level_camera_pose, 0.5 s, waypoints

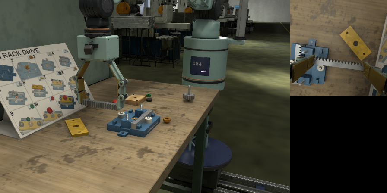R -158 317 937, 0 100 -1, -92 0 40, 150. Base. Camera 401, 0 30 96, 100 -1 0
R461579484500600499408500540150 B500500500

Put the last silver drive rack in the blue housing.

R471574484500600500406500466139
